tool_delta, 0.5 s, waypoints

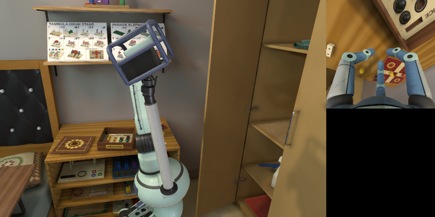R -148 757 1536, -6 99 11, -38 -12 92, 32, tips 0 -24 147, 20 12 146, -20 12 147. Base. Camera 858, 0 36 93, 100 -1 0

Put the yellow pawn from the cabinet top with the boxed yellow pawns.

R326497540513496526499t500500500i500500500m500500500 B500500500
